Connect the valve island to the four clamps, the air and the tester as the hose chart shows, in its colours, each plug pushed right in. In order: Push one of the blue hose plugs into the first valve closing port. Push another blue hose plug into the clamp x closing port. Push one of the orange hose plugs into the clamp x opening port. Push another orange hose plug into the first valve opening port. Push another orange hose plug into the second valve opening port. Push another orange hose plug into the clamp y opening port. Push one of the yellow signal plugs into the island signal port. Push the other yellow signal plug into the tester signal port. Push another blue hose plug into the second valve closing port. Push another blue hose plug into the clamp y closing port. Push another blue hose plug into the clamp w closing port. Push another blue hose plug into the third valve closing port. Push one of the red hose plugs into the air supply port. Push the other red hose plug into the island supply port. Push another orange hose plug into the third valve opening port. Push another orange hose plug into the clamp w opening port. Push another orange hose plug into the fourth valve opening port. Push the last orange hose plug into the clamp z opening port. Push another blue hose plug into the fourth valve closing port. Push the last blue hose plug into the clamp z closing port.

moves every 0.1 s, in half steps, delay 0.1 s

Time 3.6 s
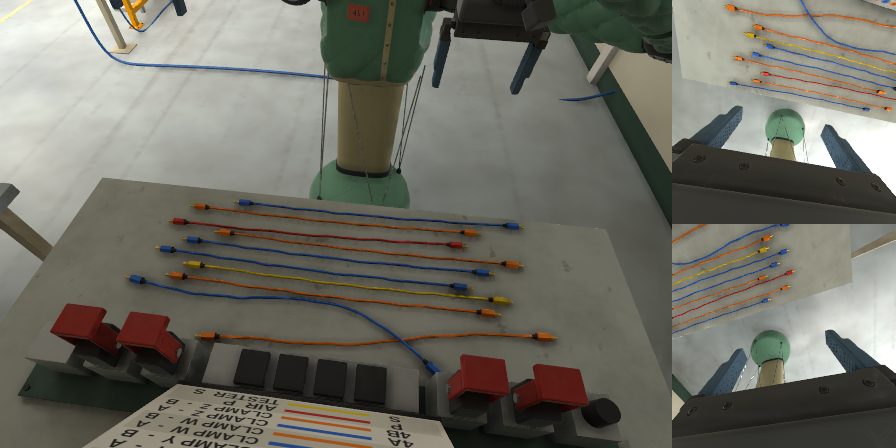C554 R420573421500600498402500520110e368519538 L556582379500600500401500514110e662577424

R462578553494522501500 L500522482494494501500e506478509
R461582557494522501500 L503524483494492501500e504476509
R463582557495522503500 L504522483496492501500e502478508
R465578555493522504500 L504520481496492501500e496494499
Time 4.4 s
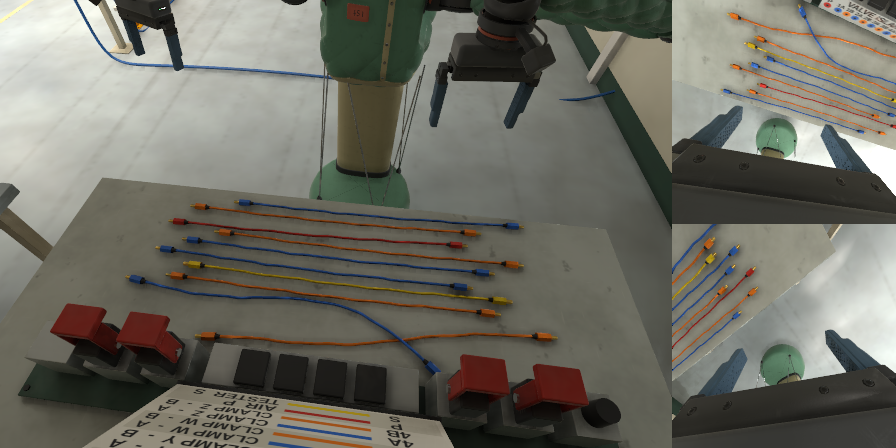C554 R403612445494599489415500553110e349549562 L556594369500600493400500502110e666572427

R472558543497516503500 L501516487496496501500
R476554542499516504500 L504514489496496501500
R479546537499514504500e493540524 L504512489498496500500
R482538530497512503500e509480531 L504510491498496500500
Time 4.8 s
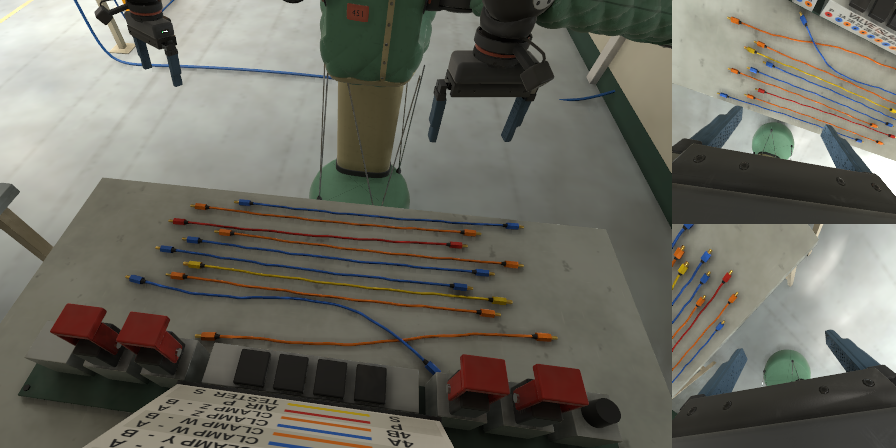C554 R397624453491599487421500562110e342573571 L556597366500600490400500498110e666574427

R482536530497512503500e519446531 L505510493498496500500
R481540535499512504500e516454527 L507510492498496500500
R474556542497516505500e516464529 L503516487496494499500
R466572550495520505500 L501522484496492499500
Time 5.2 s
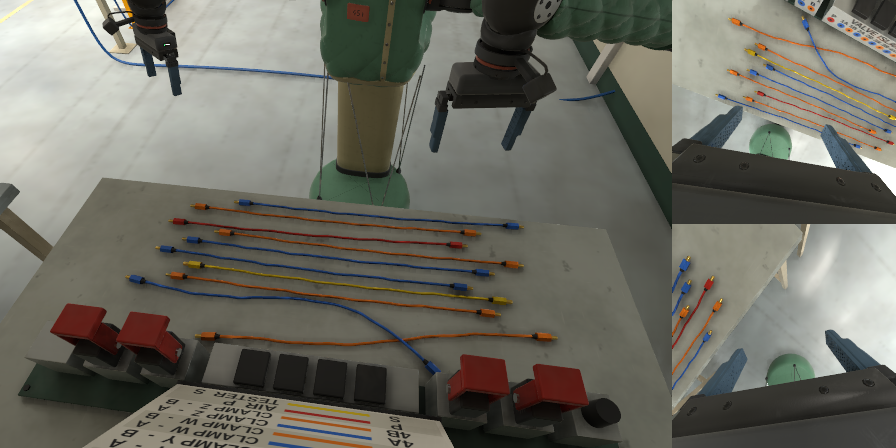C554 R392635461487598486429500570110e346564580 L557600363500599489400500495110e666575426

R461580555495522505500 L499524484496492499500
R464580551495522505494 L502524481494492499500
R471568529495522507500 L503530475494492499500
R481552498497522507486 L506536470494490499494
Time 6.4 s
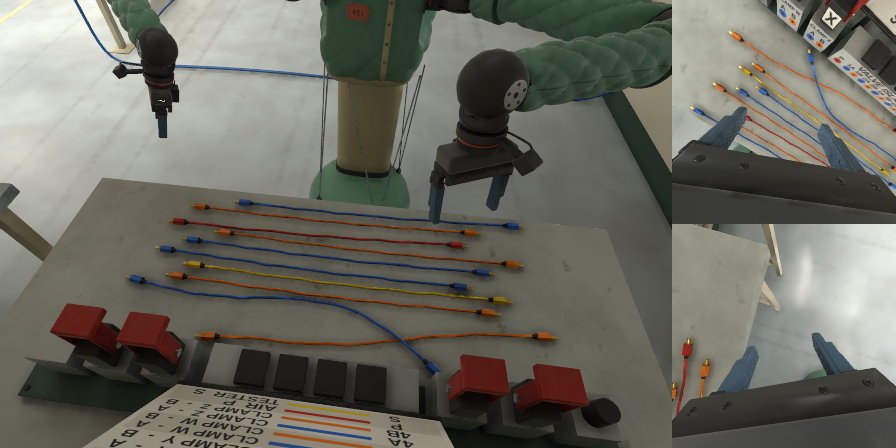C554 R382662453471595488463500593076e339595570 L557622347506597477404500473099e662583422

R503504446499512504500e512666422 L501528475494490499500
R506502441497512505500e520642414 L503532475494490499500
R509502435497514507485 L506536470493488497495
R508504421498520509500 L507544464493486497500
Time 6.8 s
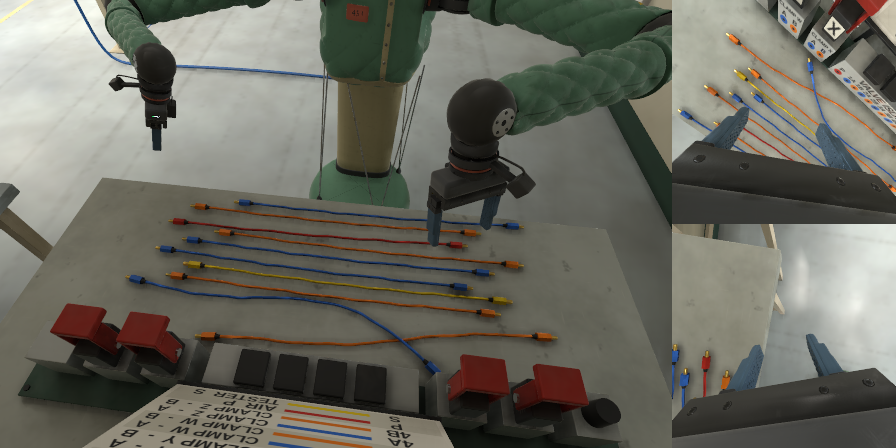C554 R382664439467594491473500596051e340628556 L556630340510596474406500465089e660585421

R509506408498522509489 L504550460491484498496
R508506410499520506500e539562383 L502550463491486496500
R507504417499518506495e523510399 L501544467491486496500
R505504417498516509500e518486404 L504540469493486497500
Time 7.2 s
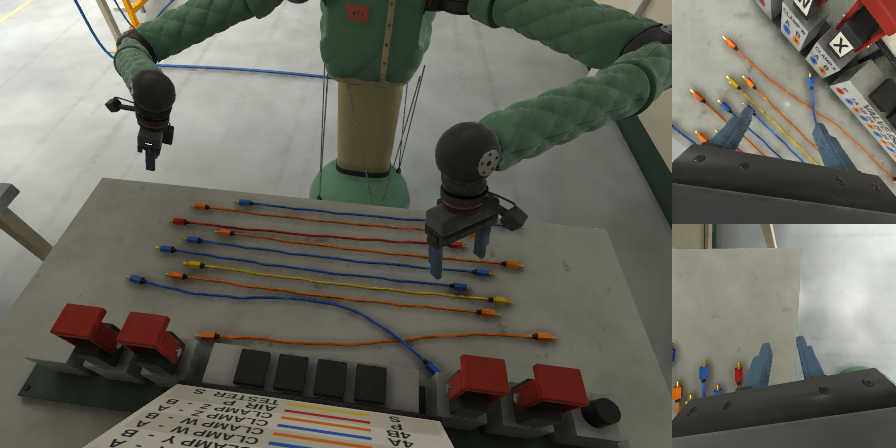C554 R384666419462592496489499599030e348648532 L557642331516594470411500455085e655589418

R505504409497516507500e523484399 L503540467493486497500
R507506400497516507500e532486391 L503544465491486496500
R507506398499516506500e536486392 L503546465491488496500
R506506394499516506500e544488390 L503546465493486495500
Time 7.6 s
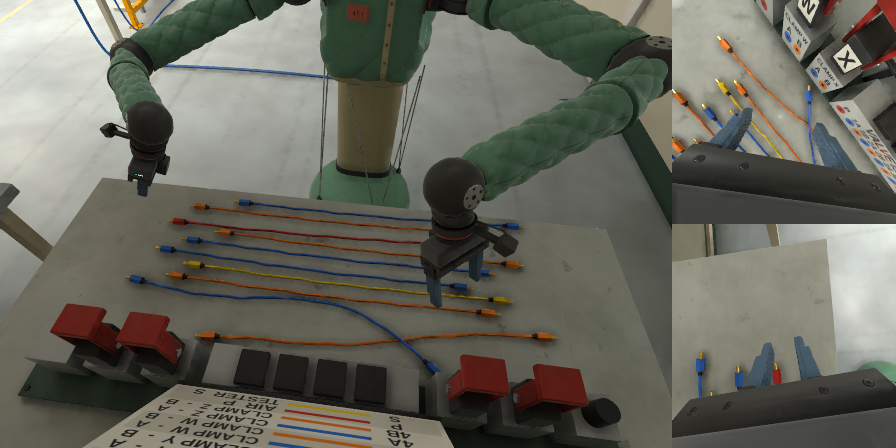C554 R385668398457590501502499600030e352644512 L557652323522592467416500445085e650593415

R506506394499516504500e547482394 L505542464493486495500
R507508396499516504500e545462396 L503542467493486495500
R507506398497516507500e545442396 L504542469493486495500
R505506401497514507500e552440397 L503540467493488495500
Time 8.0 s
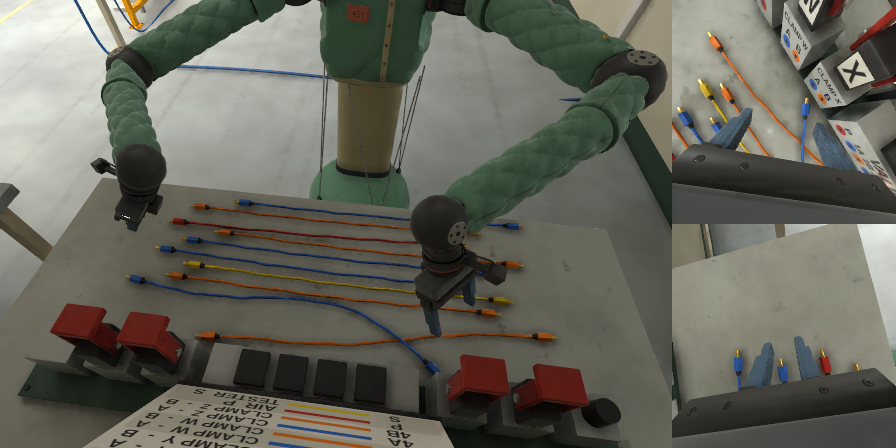C554 R386671375454589508515499599030e361638489 L557662315529590466423500436085e643597411

R505506401499514504500e560438397 L503542467493488495500
R504510413498514502500e562450407 L502542471495488497500
R501512436498510502500 L501538475495492497500
R498514464498506502500 L501526484
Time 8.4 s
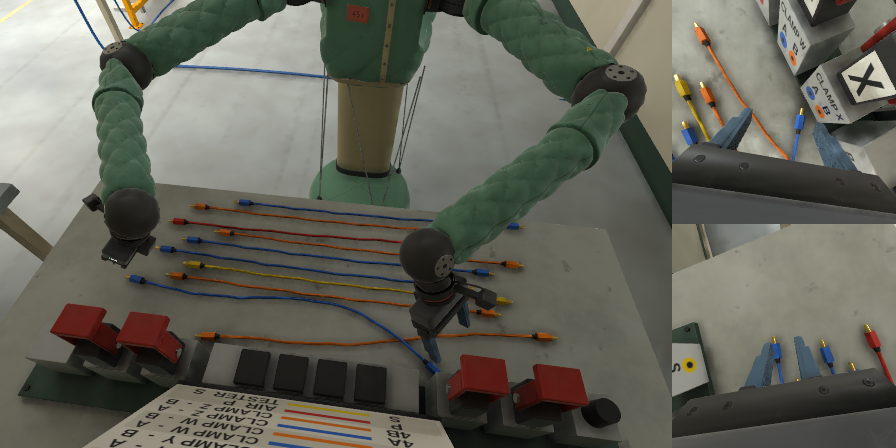C554 R387673354452587513525499597030e371625470 L557672307534587466429500430085e635602408

R499512484 L501518494498498498500
R500508498 L503508497
L502502500500500500500
hold
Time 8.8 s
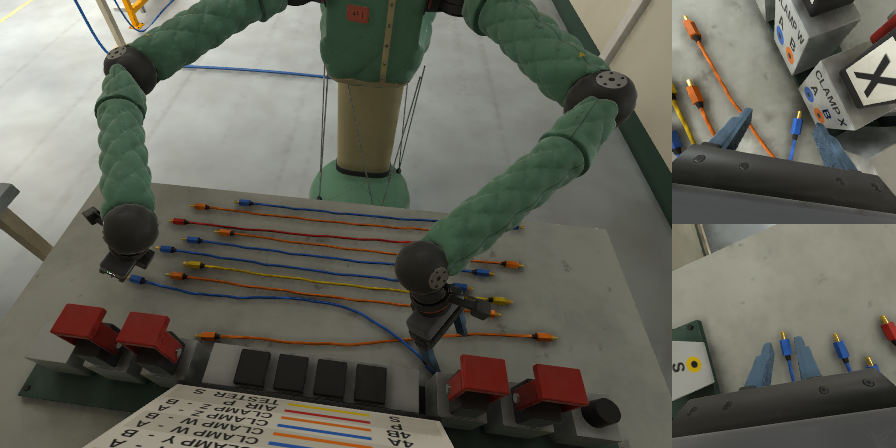C554 R387676351452587514527500596030e375625465 L557676305536586465430500429085e632605408

hold
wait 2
R501494504 L501494504
hold
R503494503
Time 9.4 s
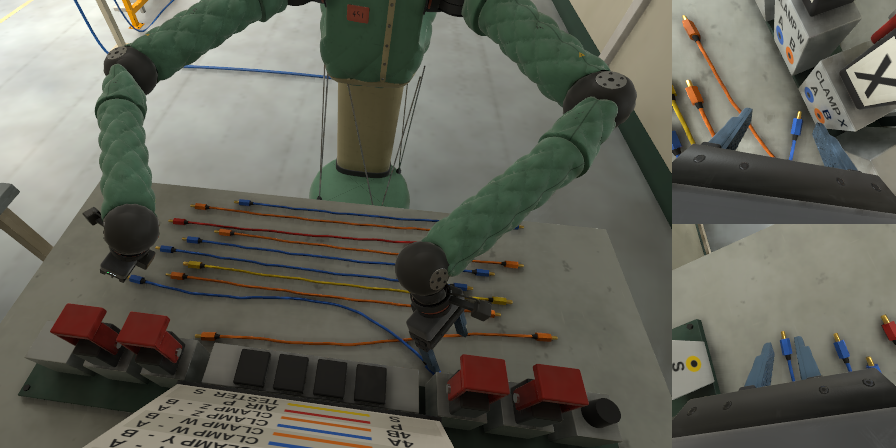C554 R387676351452587514527500596030e375625465 L557677305536586465430500429085e632605407

L502496502
hold
R502498502 L502498502500500500479
R502508500 L498510498
R504522499 L491522496500502500500
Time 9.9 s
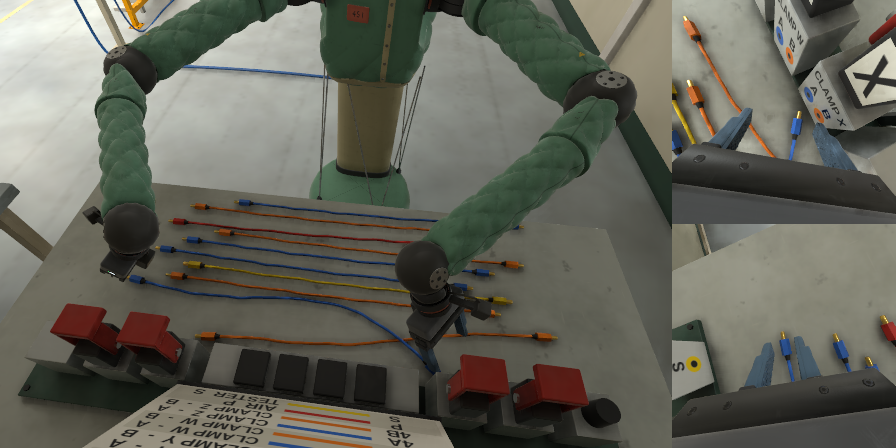C554 R387676351452587513527500596030e375625465 L557676305536586465430500429085e632605407

R503534497500498500500 L489534496
R503540497 L491538496500502502500
R502540500 L498540498
R502532502 L502532502
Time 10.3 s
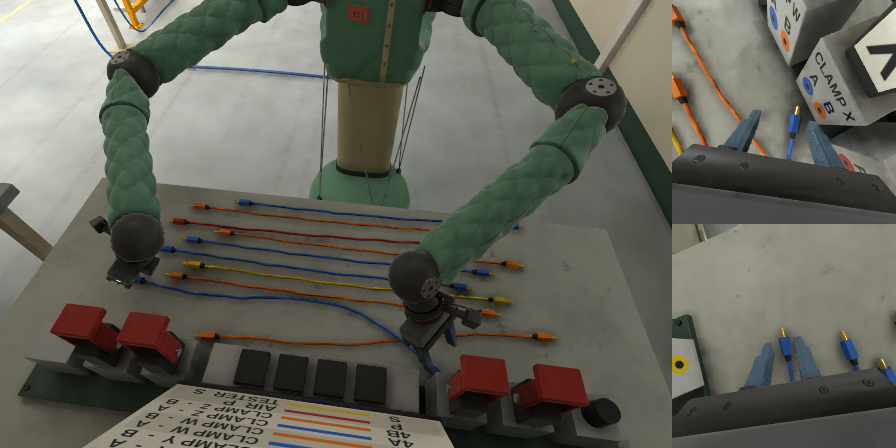C554 R387682350452587513526500597030e376628465 L555682304536587465429500429064e629608407

R503518503 L503520503
R503506503 L503508503
R503500503
R502498502
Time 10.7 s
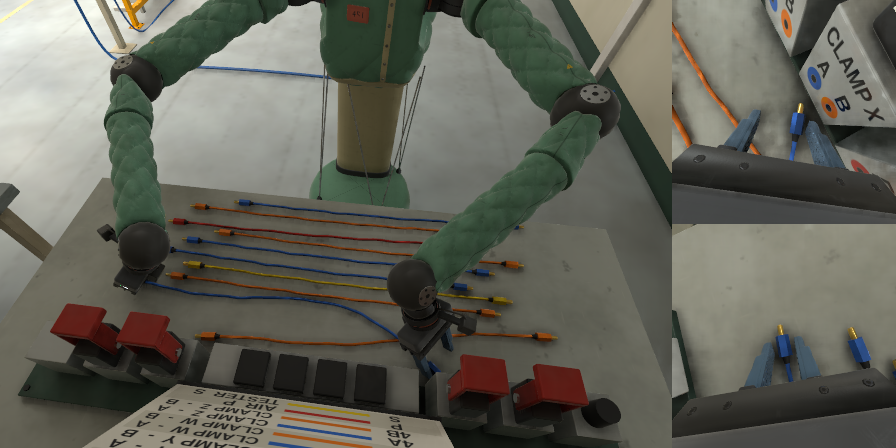C554 R387689350452587513526500597030e377630465 L555689304535587465429500430064e628611407

R502498502500500500470 L500498502500500500460
R502496502 L500498502500500500460
L502498502500500500460
L502498502498500500460
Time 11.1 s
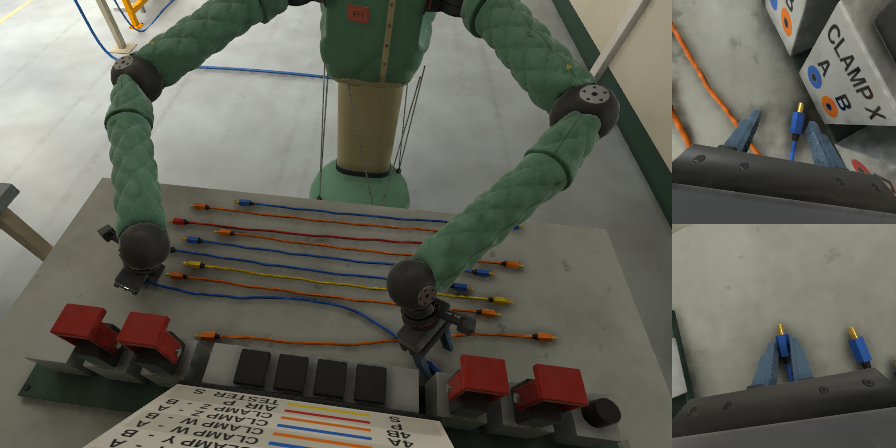C554 R387690350452587513526500597017e377630465 L554689304535587465429500430063e628611407

L502496502498500500460
L502496502500500500500
hold
hold
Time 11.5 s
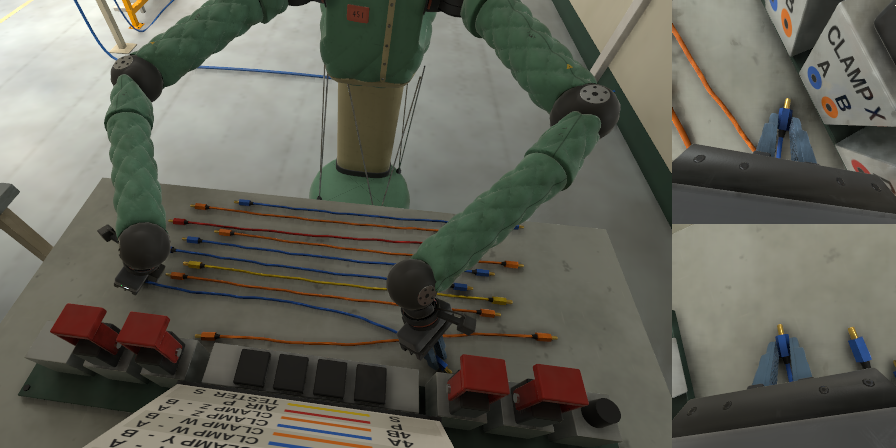C554 R387690350452587513526500597017e377630465 L555689304535587464429500430017e628611407

hold
hold
R502486502 L503488505
R506474499500498500500 L504478507500502500500
R517460494500492500500 L504464509500506500500
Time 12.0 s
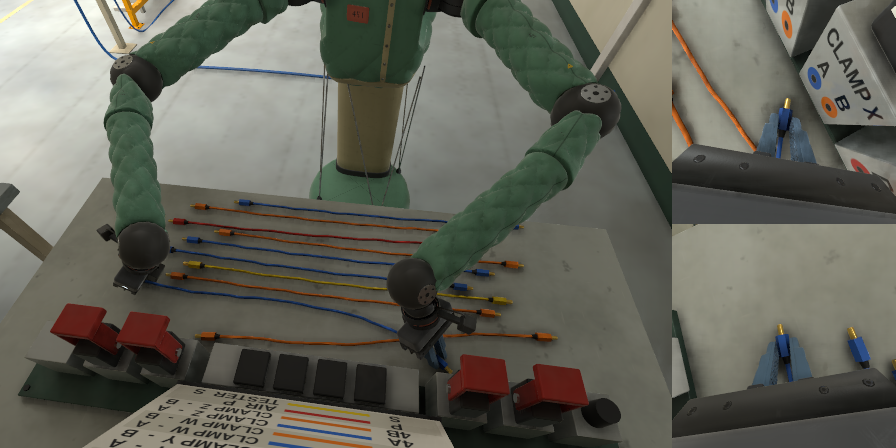C554 R387689350452587513526500597017e377630465 L555688304535587464429500430017e628611407

R528448488500484500500 L504456509500508500500
R542440479500476500500 L506452507500512500500
R556440474500470500500 L505456503500516500500
R565442468498466500500 L506458499500518500500
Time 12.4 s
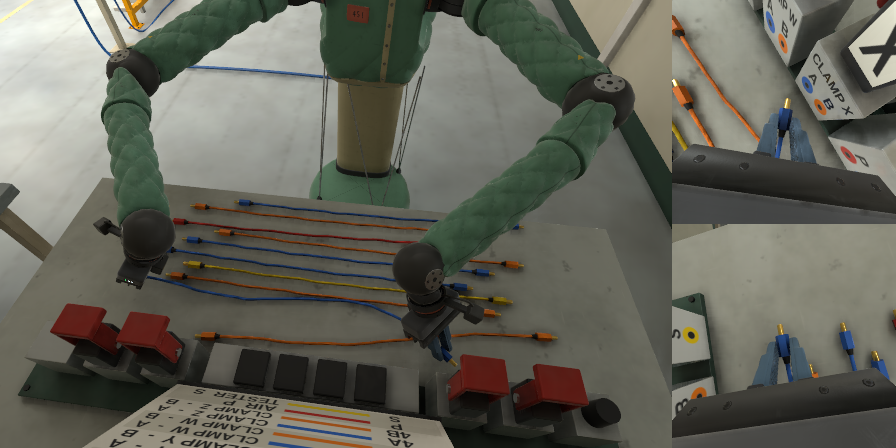C554 R394678346451587506512500599017e377625463 L555679305532586462423500436017e632606408

R563446468500464500500 L506462499500520500500
R567446467500462500500 L504464499500520500500
R571452468500464500500 L504468499500518500500
R579462467500464500500 L505474497498520500500
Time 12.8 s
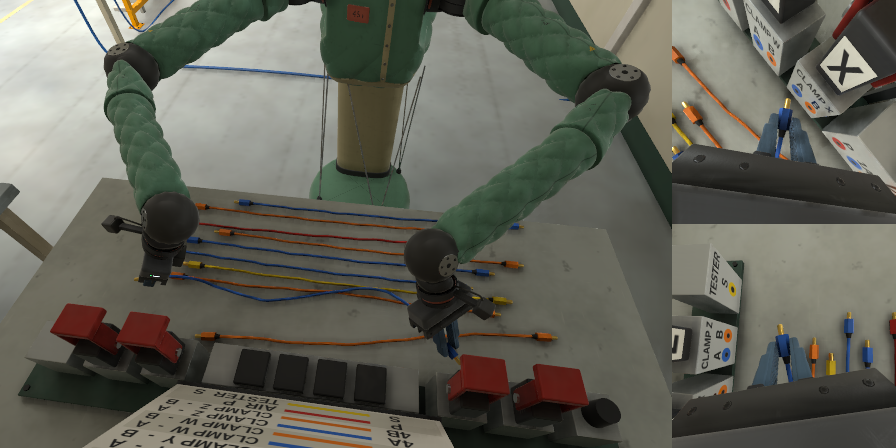C554 R406668339450587494488500599017e380620459 L556672305527586458416500446017e637602409

R585476468498464500500 L505482497498520500500
R594486470498464500500 L506490499500518500500
R600492470500464500500e551510461 L506494501500518500500
R600496470500464500500e555516460 L506496501500520500500
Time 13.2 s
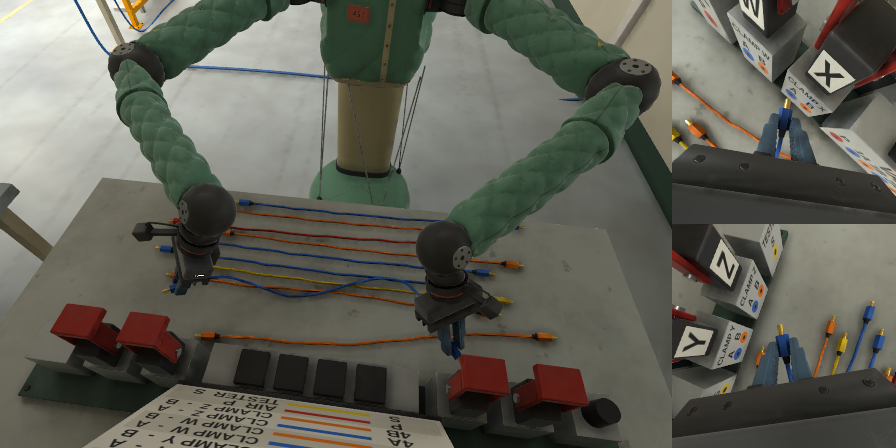C554 R428662331454586479457500590017e386616453 L557669304520586453408500461017e642600411

R602498470500464498500 L506496499500520500500
R600496470500464498500 L506496499498520502500
R600496472500464500500 L506498499498520500500
R602498472500464500500 L506496499500518500500
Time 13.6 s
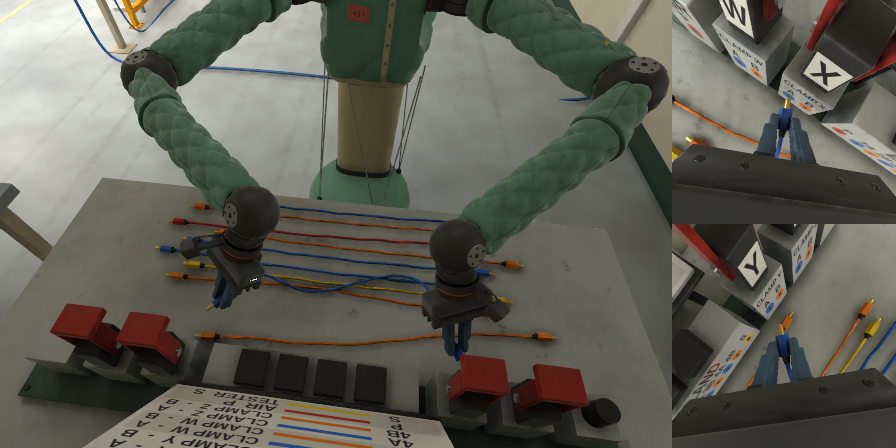C554 R450662324462587467434500575017e395617446 L559669303512586450403500476017e646600413

R600500472500466498500 L504496499500518500500
R601504474500468498500 L504498501500518500500
R604508478498470498500 L504500501498516500500
R602512480498472500500 L504502501498514500500
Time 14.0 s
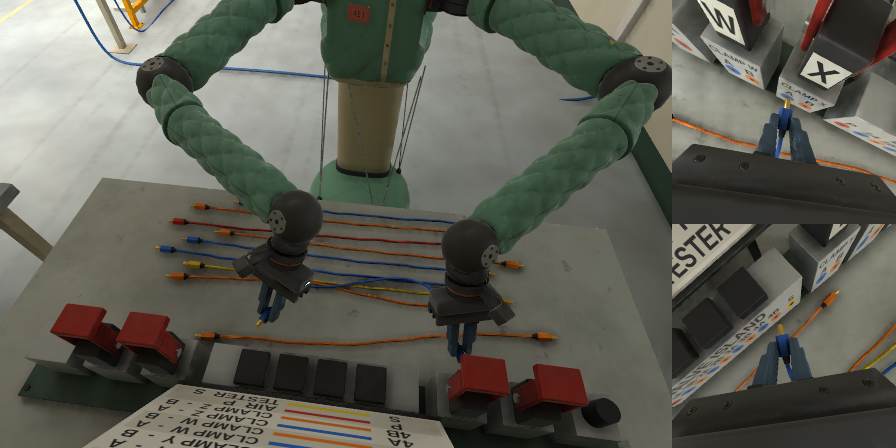C554 R473663317472587459417500556017e406617439 L560669302505586449401500489017e650601414

R600516481500472500500e573522468 L504502501500514500500
R600514481500474498500e579526467 L504502501500514500500
R600516481500474498500 L504502501500514500500
R602514480498472500500 L504502501500516500500
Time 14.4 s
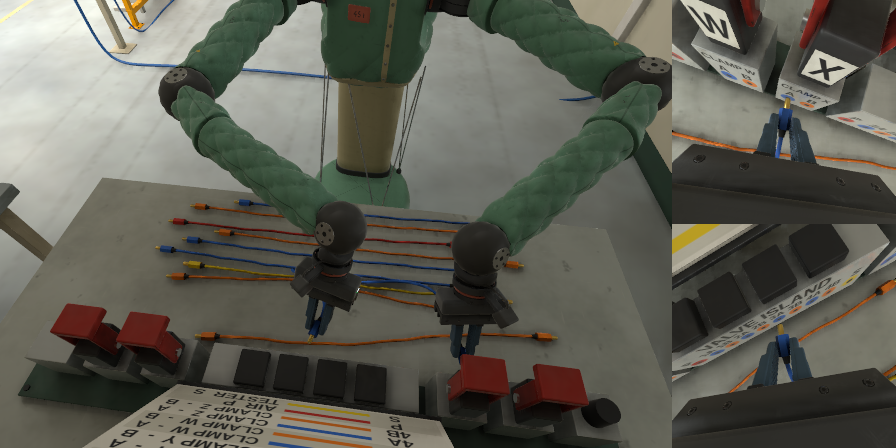C554 R496668312481587454407500537017e419619433 L561671302500586448400500500017e653602416

R601514483498474500500 L504502501500514500500
R593514484500476498500 L502504502498512500500
R581518487500478498500 L500508502498512500500
R555522490498486500500 L500516502500508500500
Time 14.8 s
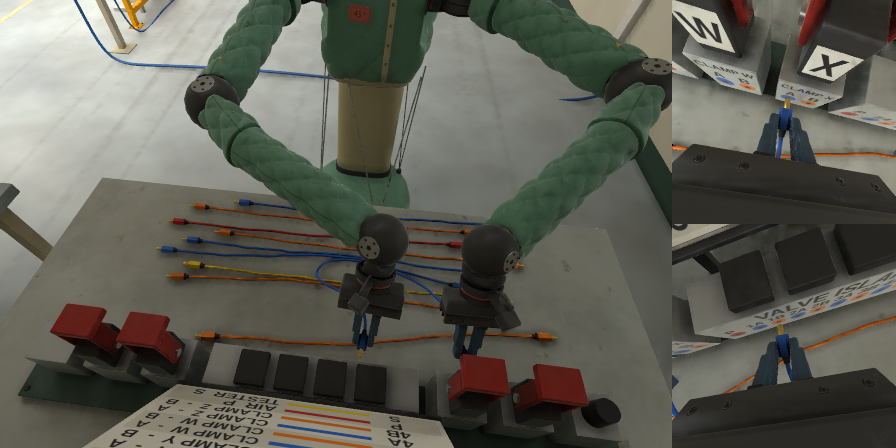C554 R515671308489587451402500521017e434621428 L562672301495585448400500509017e656603417

R532526495498492500500 L500522502500506500500
R512524499500496498500 L498524502
R503522503 L498520502
R499512504 L498512502
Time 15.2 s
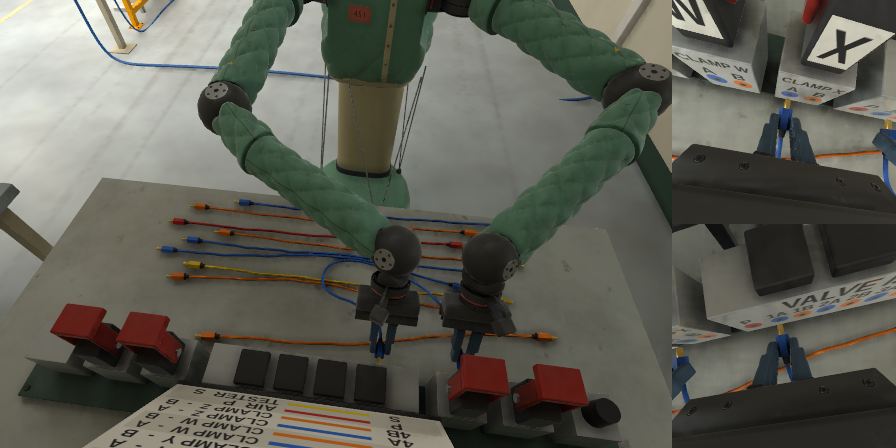C554 R524678306494587450401500513017e440623426 L562678301492585448401499514017e656606418

R498506502 L501506504
hold
L498498502
hold
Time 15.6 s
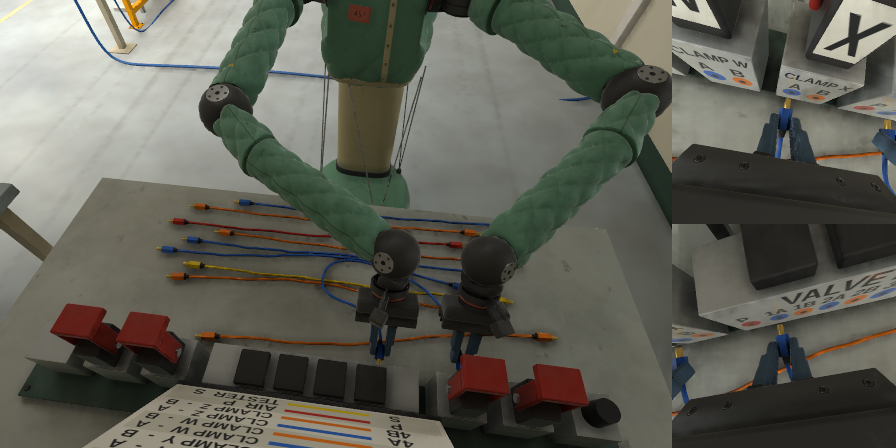C554 R524680306494587450401500513017e440625426 L563680301492585448401499514017e656607418

hold
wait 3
R497496505 L497494503
hold
R497496503
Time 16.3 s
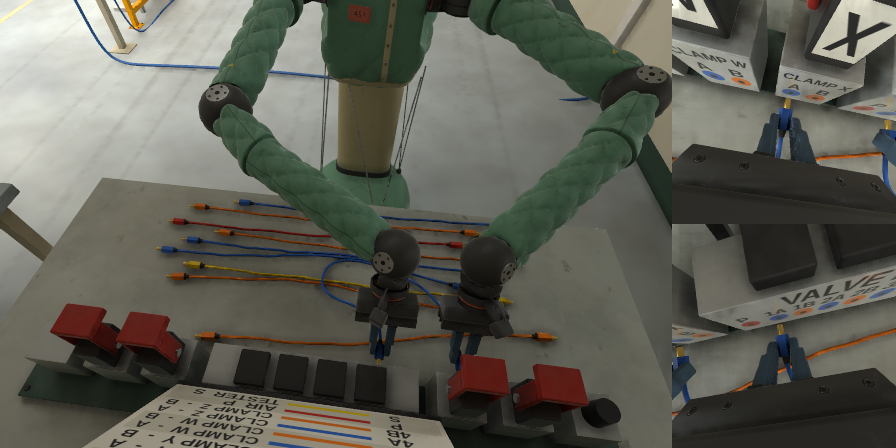C554 R524680306494587450401500513017e440625426 L562680301492585448401499514017e656607417

hold
L499496504
hold
R498496500
R497496497
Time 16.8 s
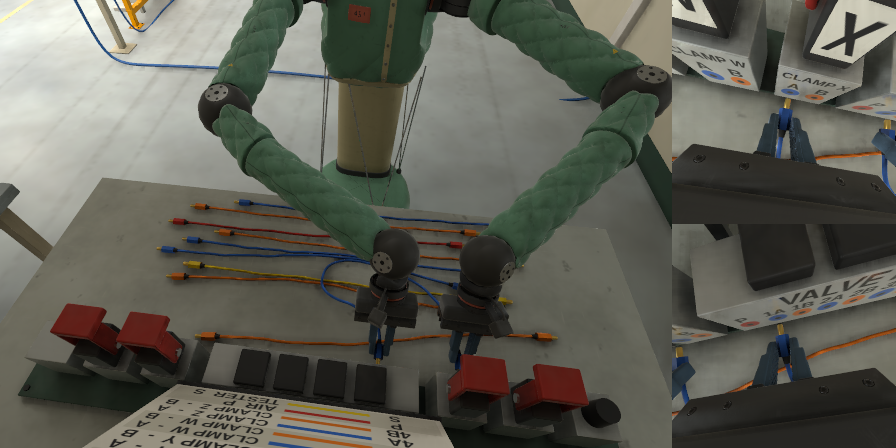C554 R524680306494587450401500513017e440625426 L562680301492585448401499514017e656607417

R499498496 L495498497
R499498496 L494498493
R497498497 L494498493
R497496495 L494496493500500498500
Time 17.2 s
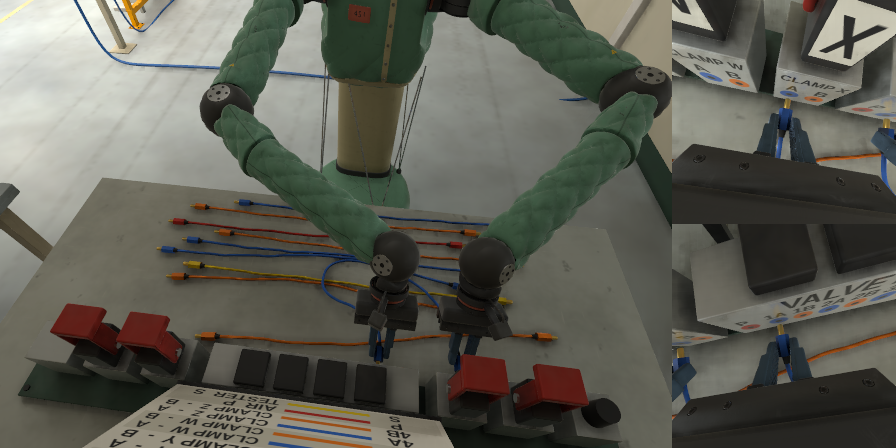C554 R524680304494587450401500513017e441625426 L562680300492585448401499514017e655607417

R499496494 L497496495
R499496494 L499496494
R496496493 L498496492
R496496493 L496496493
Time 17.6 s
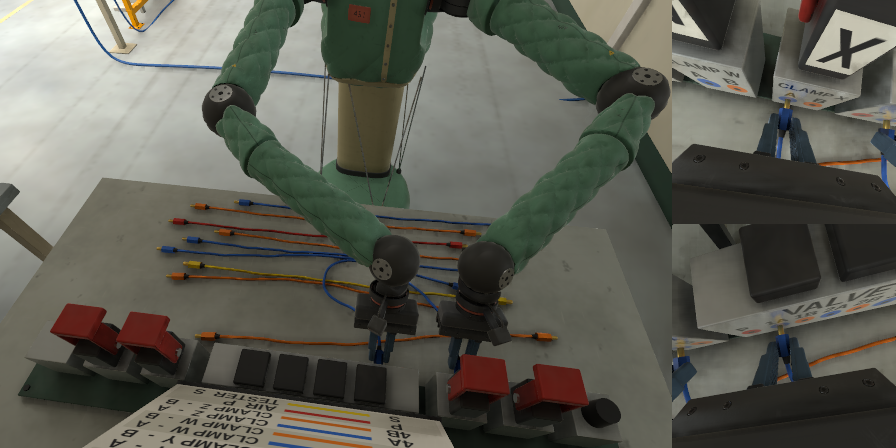C554 R524680303494587450401500513017e443624426 L561680298493585448401500514017e653607416

R496494493 L496496493500500500500
R496494491 L496496491
R496496489 L496496491
R496494489 L498496490
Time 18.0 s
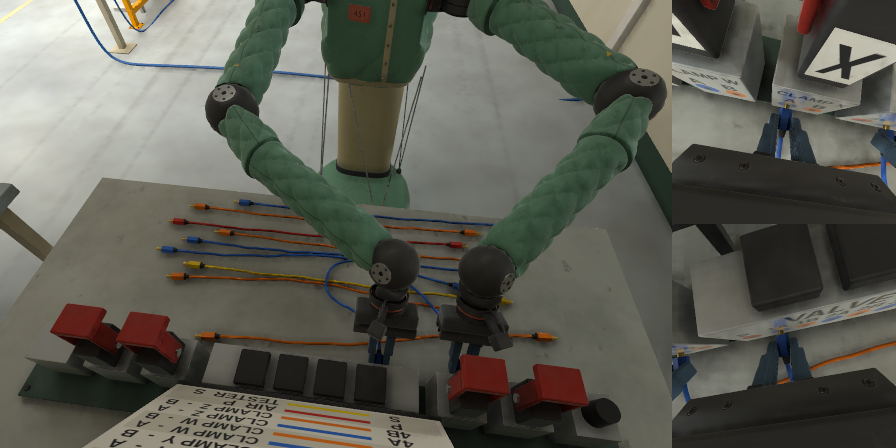C554 R523680301494587451401500513017e444624425 L561680297493586449401500514017e652607415

R496496489 L497496488
R495496487 L497496486
R496496491 L496496489
R496496493 L496496493
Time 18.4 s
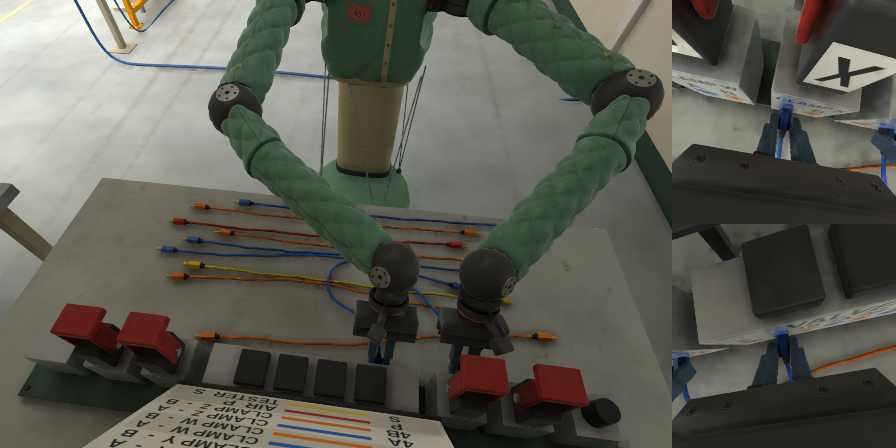C554 R523680299494587451401500513017e446624425 L561680295493586449401500514017e650608415

R497496495 L497496495
R498496498e520514498 L498496498
R498496502e516512499 L498496502
R499496504e518514498 L499496504
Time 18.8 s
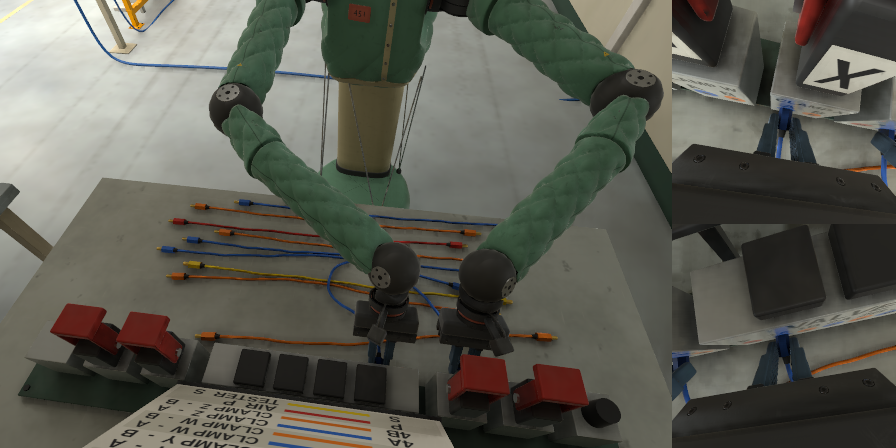C554 R523680299494587451401500513017e446625425 L561680295493586449401500514017e650608414

Re520510498 L497496507
R497494505
hold
hold
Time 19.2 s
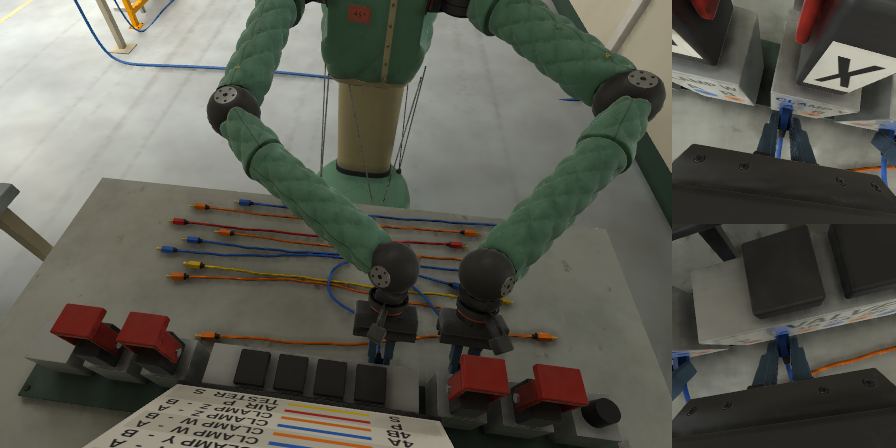C554 R523681299494587451401500513017e445625425 L561680295493585448401500514017e651608415

R499494504500500502514 L497496505500500500514
R499494504500500502507 L499496504500500500507
hold
hold
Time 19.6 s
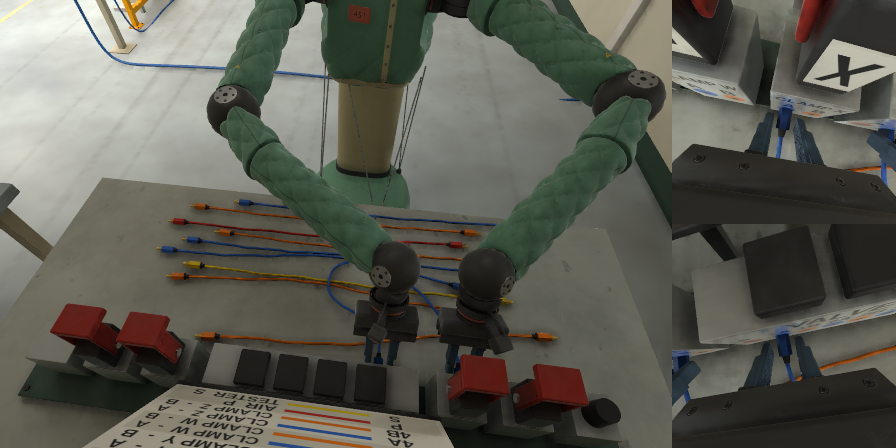C554 R523680300493587451401500513031e445625425 L561680295493585448401500514031e651608415

R498498502
hold
hold
hold
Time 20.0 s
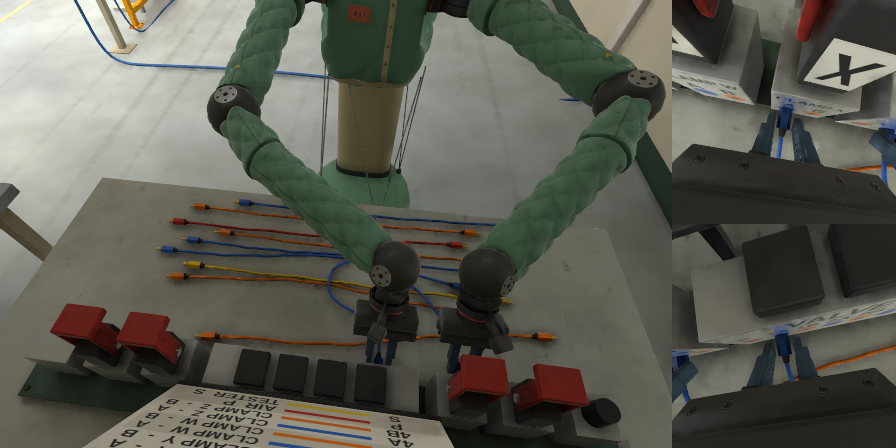C554 R523680300493587451401499513024e445625425 L561680295493585448401500514024e651608415

R499492504 L497490507
R498482509 L500482508
R493472516500504498500 L504472511500496500500e491494496
R484464522500508498500 L510464516500490500500
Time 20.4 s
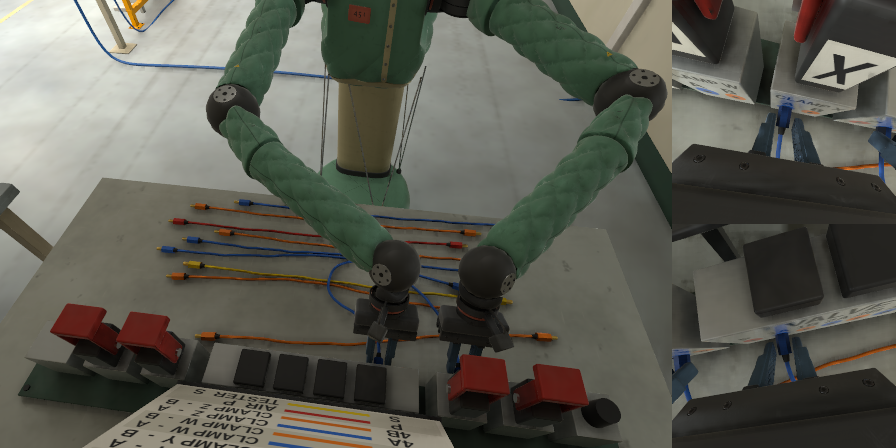C554 R523680300493587451401499513024e444624425 L561679296493585448401500514024e652607415

R469464525500514500500 L518462519500484500500
R454470526500522500500 L527468519500476500500
R444478526500528500500 L533478520502468500500
R434482526500532500500 L536484517502464500500
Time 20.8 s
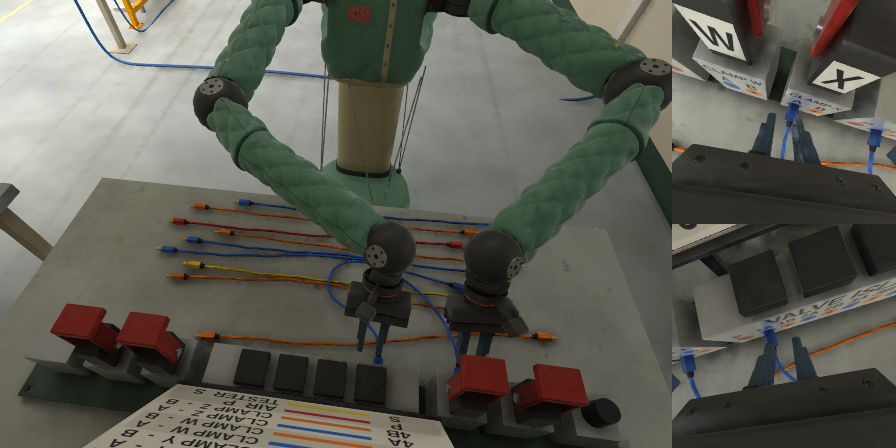C554 R517672305488587451403500524024e437621426 L565672299499585448400499502024e655603417

R432486527500534500503e485510505 L538486514500464500500
R432488527500534500500 L538488516500464500500
R434490524502534500511 L539490518502464500500
R433490522500534502500 L539492518502464500500
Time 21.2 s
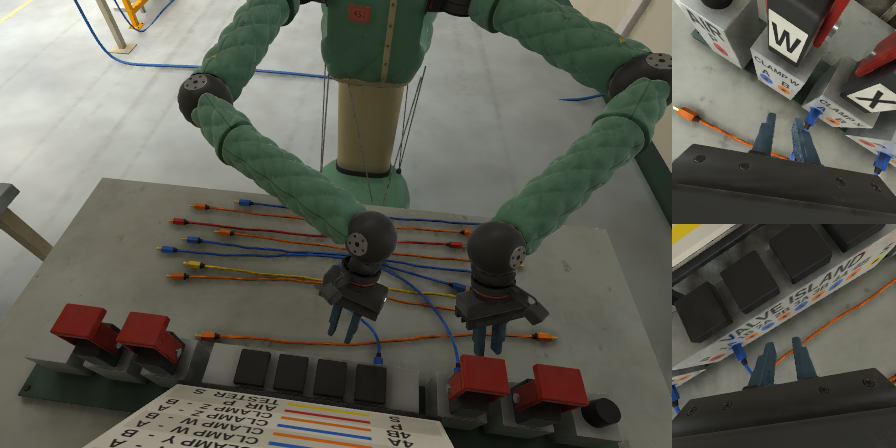C554 R503670311477586456412501547027e429620429 L574670303513586450403499474024e657601418

R435492522500532502514 L536494517500464498503
R431494521500534500500 L538496516500462498500
R433496520500534500515 L536496517500464500504
R431498521500532500500 L539496518500464500500
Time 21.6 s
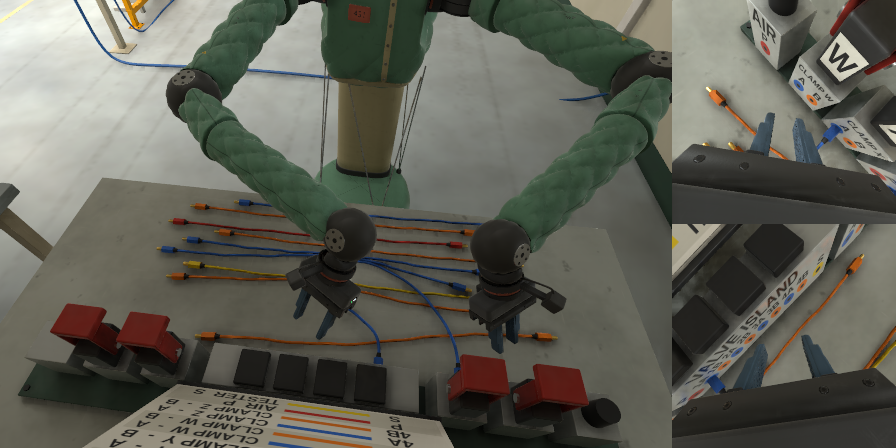C554 R488669315466586463427500568049e423619431 L583669306526586456414500448027e658600418

R433496520500532500513 L539496518502464500500
R433496520500534500500e498516502 L538496516502462500500
R432498519500534500510e500518502 L536496517500464500500
R432502519500534500500 L536498517500464500500
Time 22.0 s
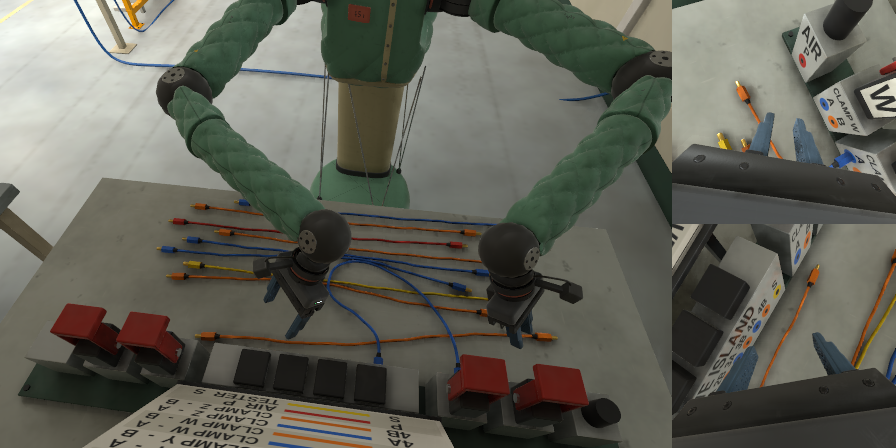C554 R475669319459586472444500583077e417620434 L591669309536586464430500429028e659600419

R432502519500532500503 L538500516500464500503
R432504517500532500500 L538502516500464500500
R434506516502534500500 L539504518500464500500
R432506515500534500500 L539506518500462500500
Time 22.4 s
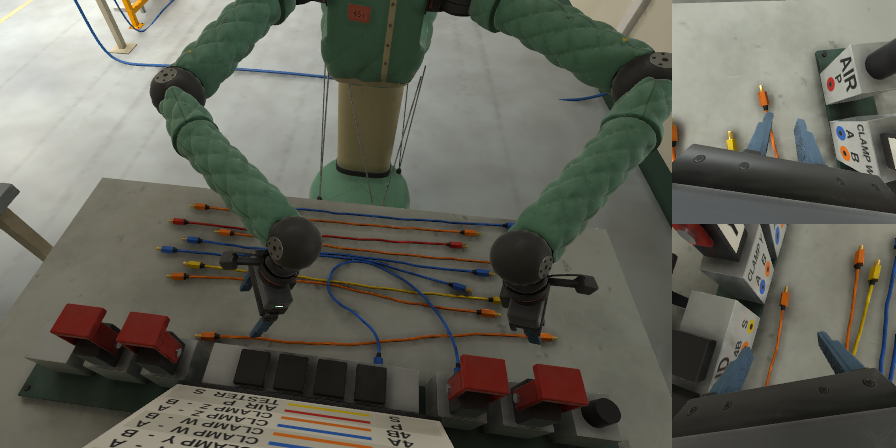C554 R458670323452587484470501595090e412622437 L600670312545586477455500411031e660602419

R433508514500532500500 L538508516500464500500
R433510512500532500500 L536508517502466500500
R445510510500526500500 L530510514502470500500
R456512505500520500500 L523514511500478500500
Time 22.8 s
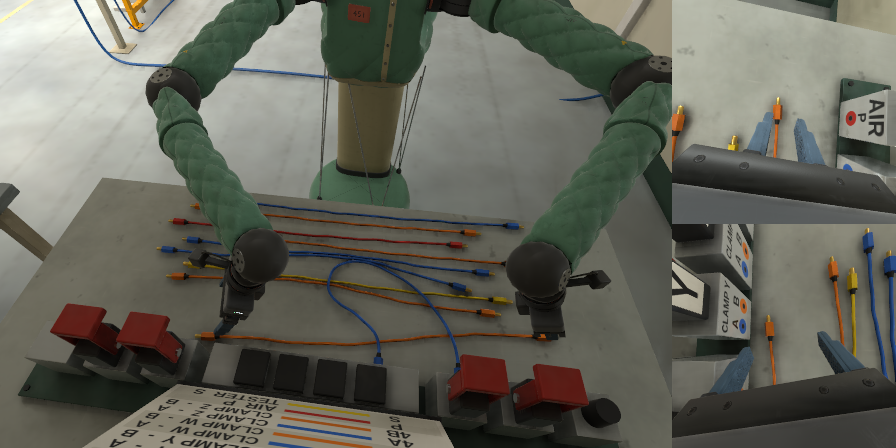C554 R443672325450587498495500600090e409623438 L609672316549587491482500402031e661604420

R472516502500514500500 L516514509500486500500
R485514499e528520488 L508512507500492500500
R496508499 L499508504e474508485
R498504500 L498502502e477504487
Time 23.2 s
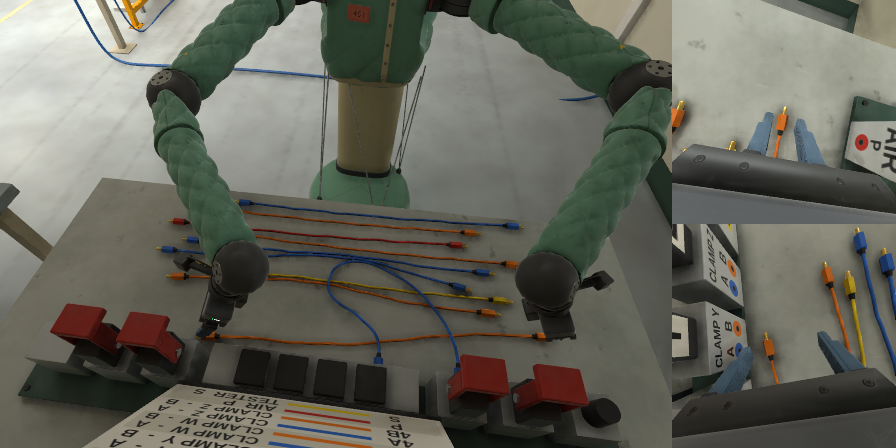C554 R437676325450587503506500600090e409625439 L613676317550587497494500400031e661606420

hold
hold
hold
hold
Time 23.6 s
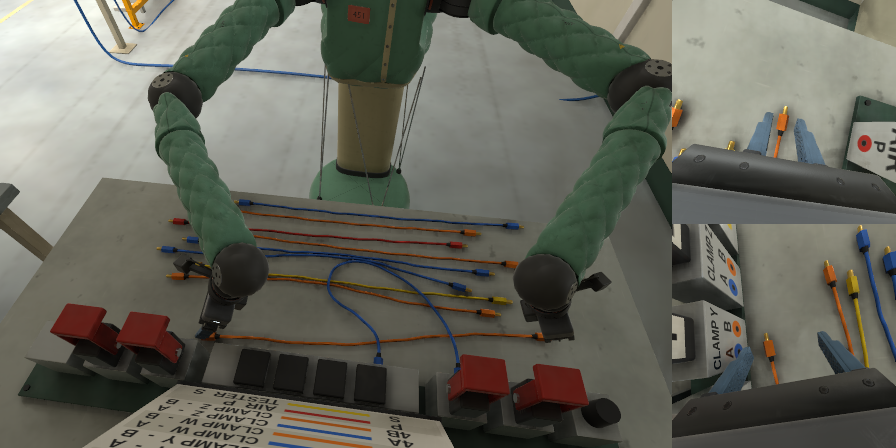C554 R437677325450587503506500600090e409626439 L613677317550587497494500400031e661605420

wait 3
R498498502
hold
R499498504
hold
R498498502
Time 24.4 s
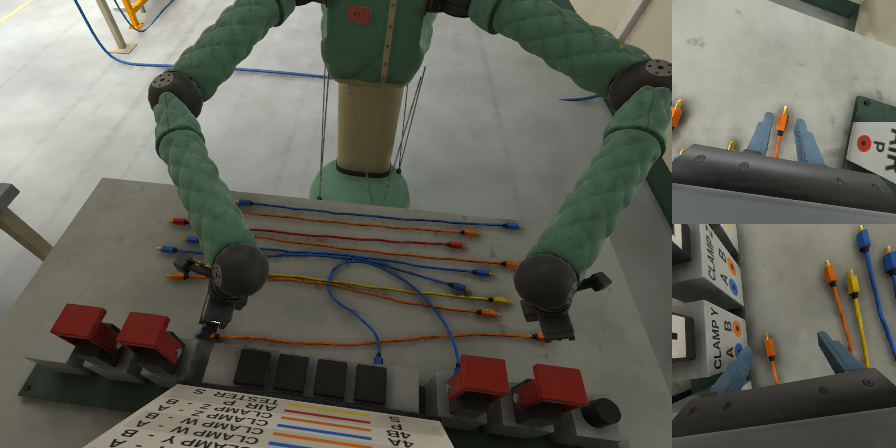C554 R437677325450587503506500600090e409626439 L613677317550587497494500400031e661605420

R498500502500500500497 L498498502
R498508502500498500500 L498506500
R498520500500496500500 L498518498
R498532500500496500500 L498530498500502500500
